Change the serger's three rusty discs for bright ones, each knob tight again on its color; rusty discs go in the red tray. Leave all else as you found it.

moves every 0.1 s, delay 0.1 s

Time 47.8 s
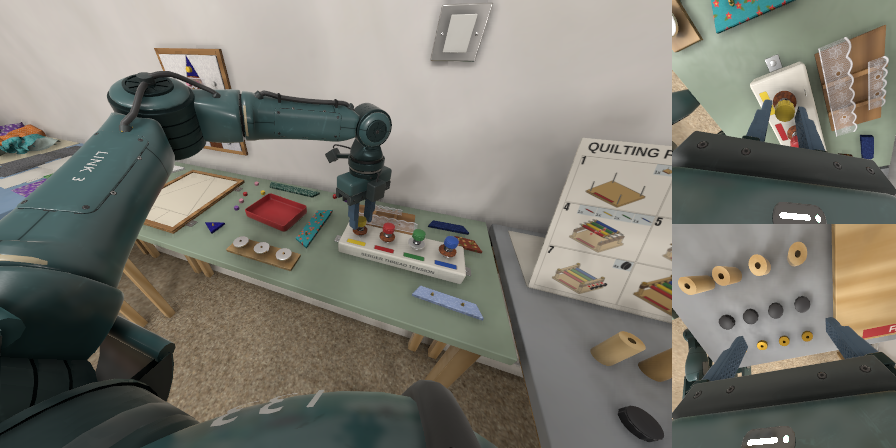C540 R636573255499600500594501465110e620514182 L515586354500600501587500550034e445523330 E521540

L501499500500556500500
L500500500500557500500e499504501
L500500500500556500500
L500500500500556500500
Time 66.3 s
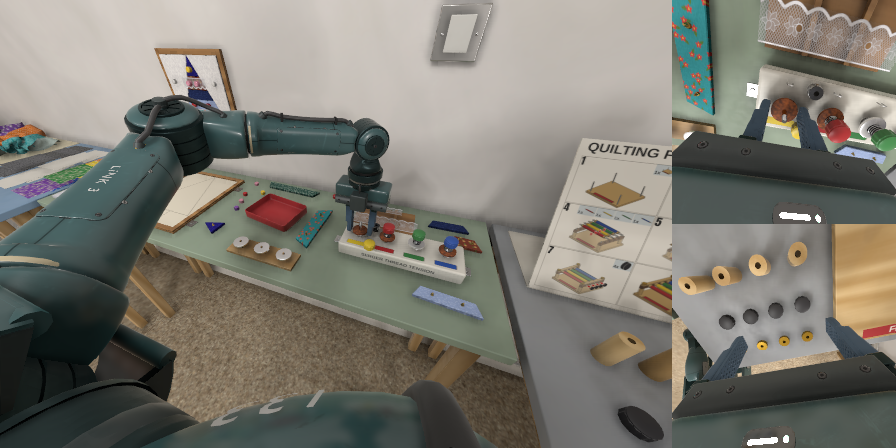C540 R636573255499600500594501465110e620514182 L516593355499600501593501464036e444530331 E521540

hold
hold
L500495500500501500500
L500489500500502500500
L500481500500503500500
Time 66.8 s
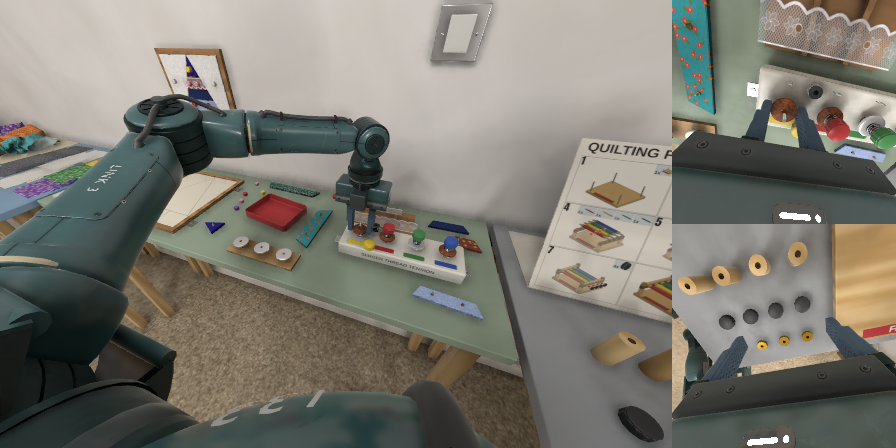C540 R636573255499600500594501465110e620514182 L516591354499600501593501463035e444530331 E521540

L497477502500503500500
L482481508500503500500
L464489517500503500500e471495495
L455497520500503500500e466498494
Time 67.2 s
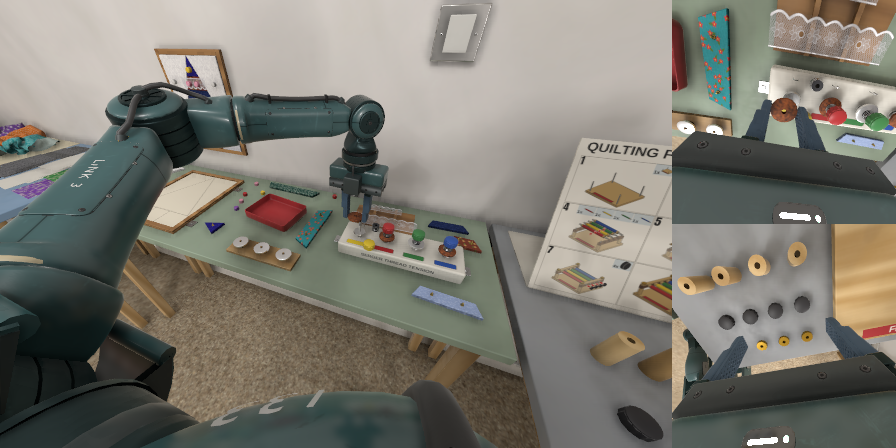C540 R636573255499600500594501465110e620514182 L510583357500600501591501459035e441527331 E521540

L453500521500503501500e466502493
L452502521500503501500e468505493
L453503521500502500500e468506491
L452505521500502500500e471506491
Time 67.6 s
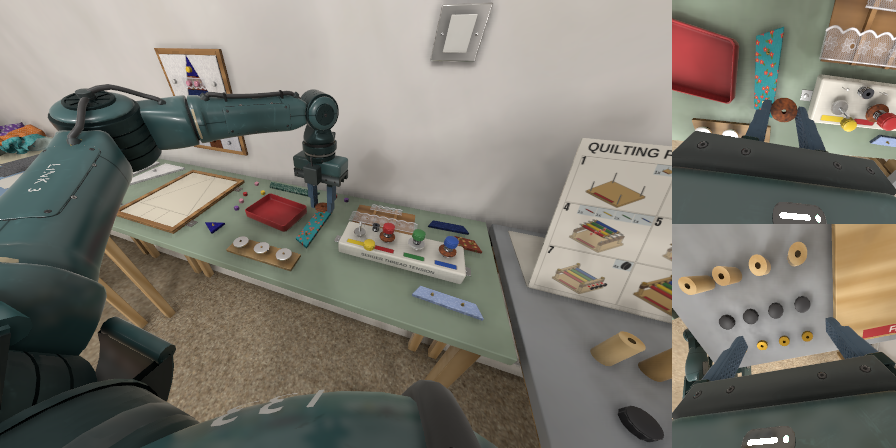C540 R636573255499600500594501465110e620514182 L490583366500600500589501455035e427527328 E521540

L453506521500503501500
L454509520500503501500
L456513520500503500500
L466517515501503500500
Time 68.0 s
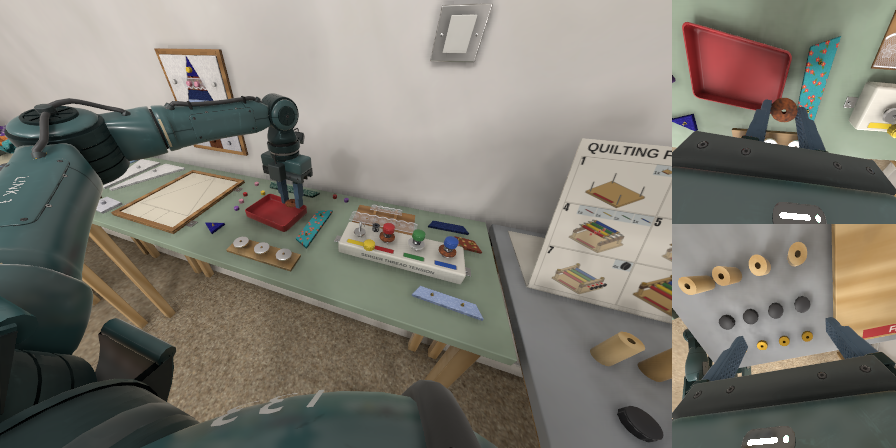C540 R636573255499600500594501465110e620514182 L470586375499600500587500451035e416531324 E521540

L478519510501503500500
L489515505
L497509502
L501504500
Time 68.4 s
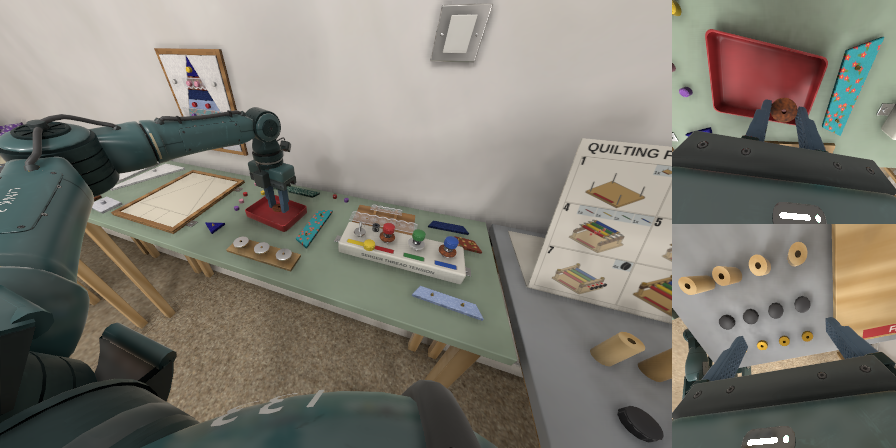C540 R636573255499600500594501465110e620514182 L462593378500600501586501448035e411535322 E521540

hold
hold
hold
L500504500
L500510500
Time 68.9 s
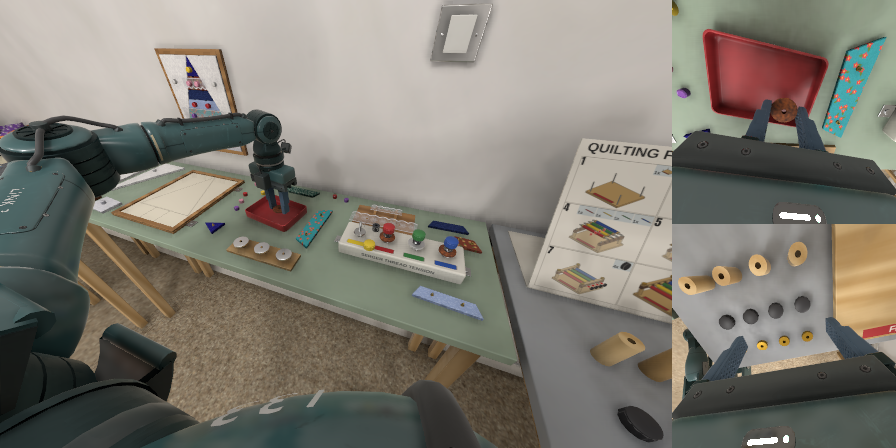C540 R636573255499600500594501465110e620514182 L462594378500600501586501448035e411535322 E521540

L499517500e501502501
L500520500
L500515500
L500509500500500500510
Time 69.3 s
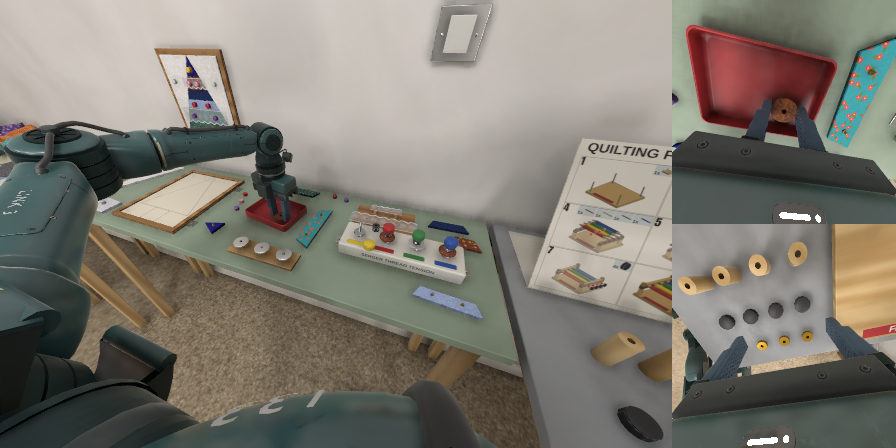C540 R636573255499600500594501465110e620514182 L462601378500600501586501448035e412537323 E521540

L500504500500500500507
hold
hold
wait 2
L500495500500498500500
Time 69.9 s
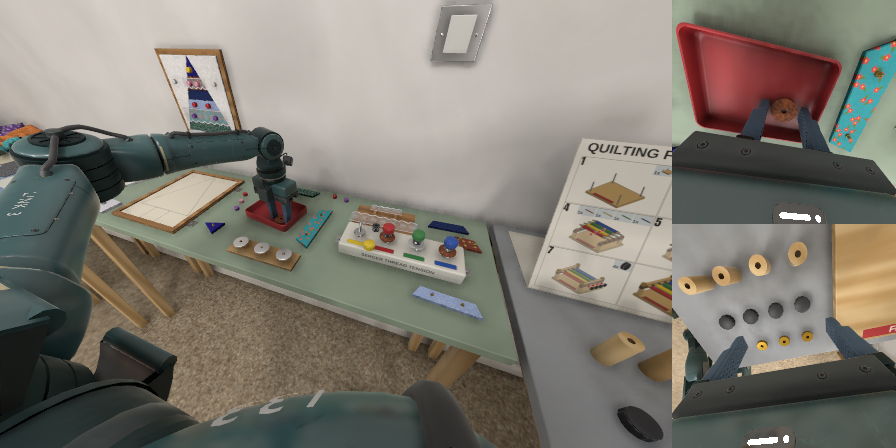C540 R636573255499600500594501465110e620514182 L462603378500600501586501448042e412538323 E521540

L500491500500497500500
L500485500500497500500
L500481497500497500504
L504479484500496500500
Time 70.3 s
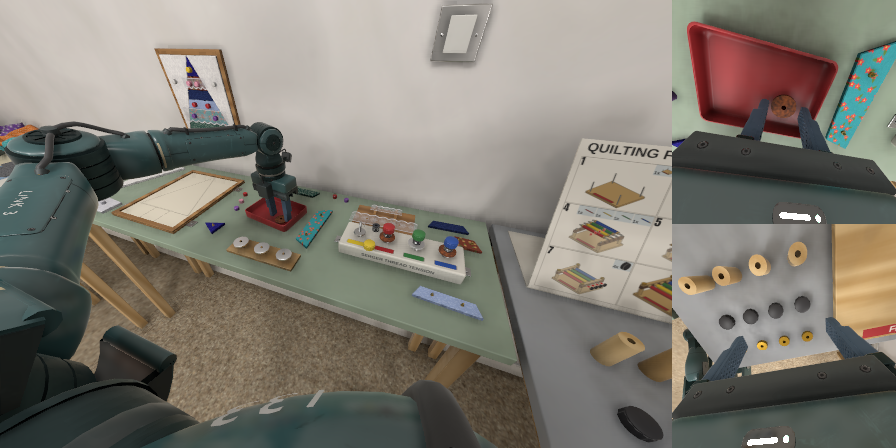C540 R636573255499600500594501465110e620514182 L462599378500600501587501451042e411536323 E521540

L508481468500497500500
L511486456500497500500
L511493450499497500500e484495488
L511498448499496500500e485495488
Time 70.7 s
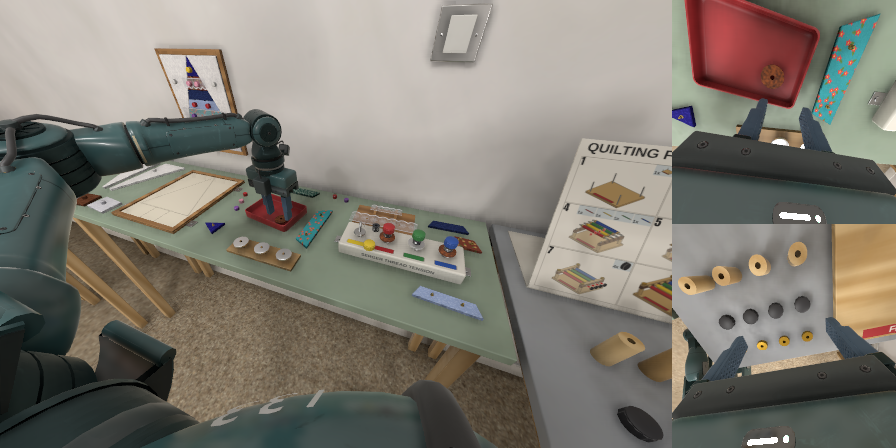C540 R636574255499600500594501465110e620514182 L465591366500600501590501456046e406534319 E521540

L511501449499496500500
L510505457499497500500
L508508469499497500500
L504509483499497500500
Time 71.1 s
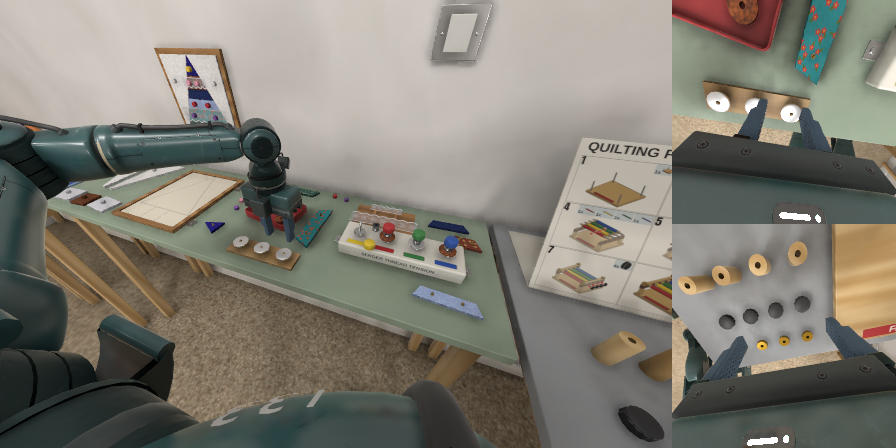C540 R636573255499600500594501465110e620514182 L469591346499600501592501460046e401533315 E521540

L501507494500497500500
L500504500
hold
L500501500
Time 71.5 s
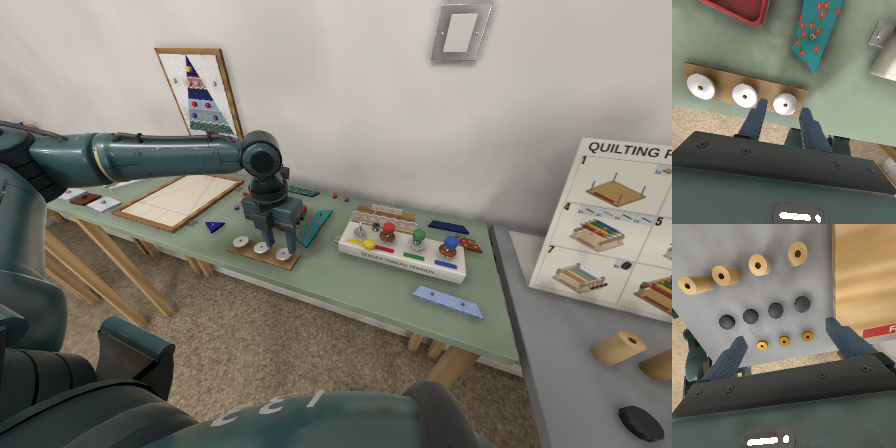C540 R636573255499600500594501465110e620514182 L470594342499600501593501464046e400534315 E521540

hold
hold
hold
L501503499
L501506498
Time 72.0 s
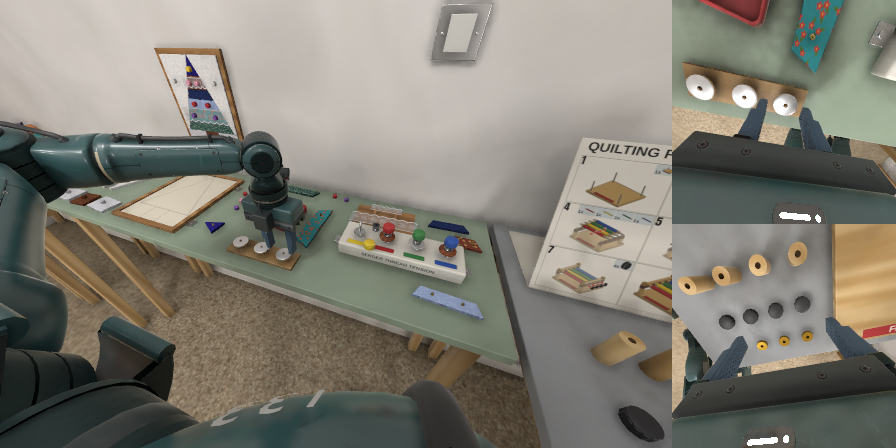C540 R636573255499600500594501465110e620514182 L470594342499600501593501464046e400534315 E521540

L501510498
L500513499
L500511500
L500506500
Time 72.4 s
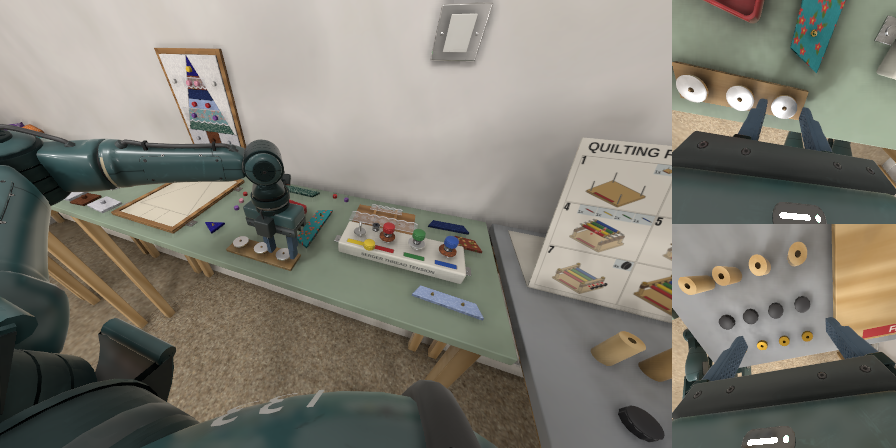C540 R636573255499600500594501465110e620514182 L471598341499600501593501464046e401535315 E521540

hold
hold
L500500500500499500479
hold
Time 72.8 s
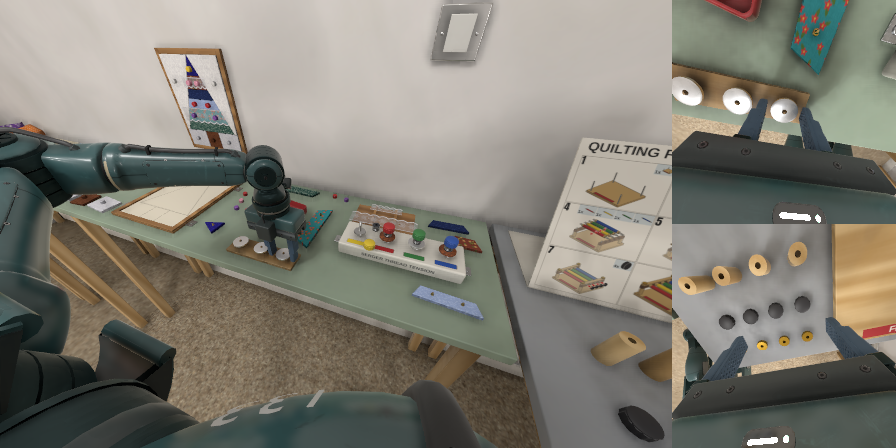C540 R636573255499600500594501465110e620514182 L471600341499600501593501464046e401536315 E521540

hold
hold
hold
hold
L500498500
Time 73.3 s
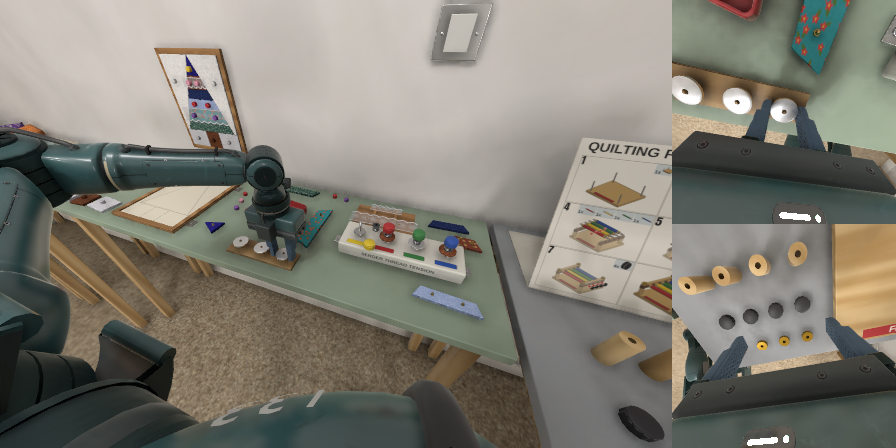C540 R636573255499600500594501465110e620514182 L471600341499600501594501465035e401536315 E521540

L500495500
L500491500
L501488500
L505482501
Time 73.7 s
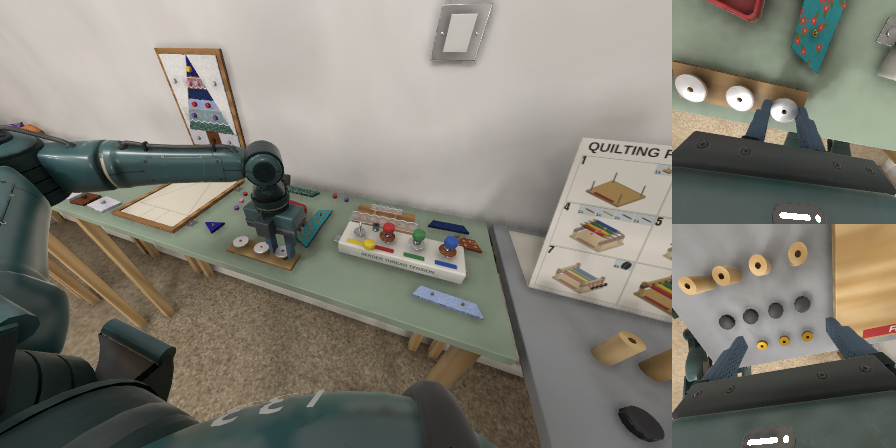C540 R636573255499600500594501465110e620514182 L471597341499600501594501465035e400535315 E521540

L512477504
L524476507e521485513
L534479510e530485518
L540483512e536485519
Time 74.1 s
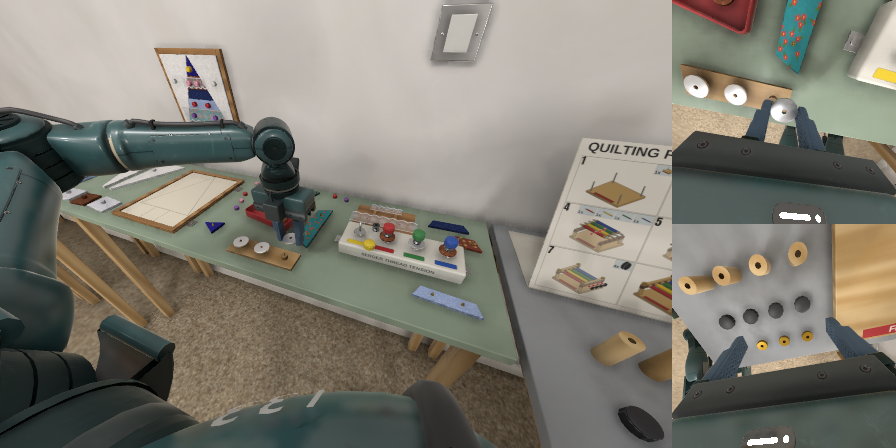C540 R637573255499600500594501465110e620514182 L478588343499600501593501465035e405531318 E521540

L542488512
L542491512
L543494512
L544496513500500499500
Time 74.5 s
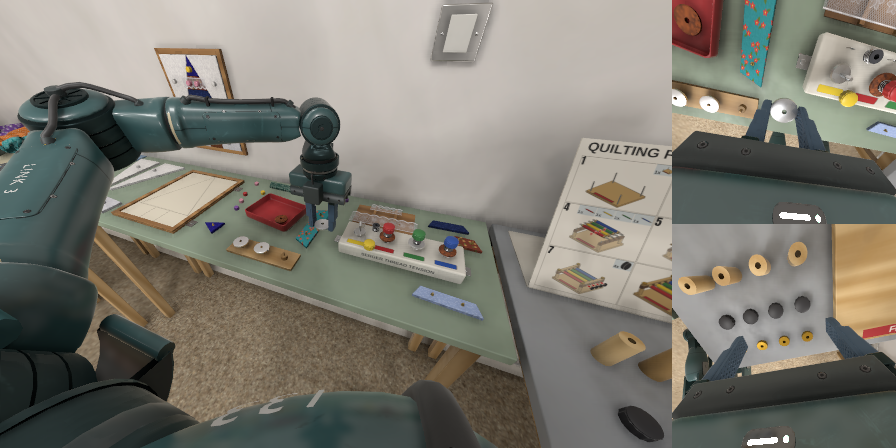C540 R636573255499600500594501465110e620514182 L496583348499600501594501465035e422526326 E521540

L543497513
L536499511
L529502508
L516505505e517500502
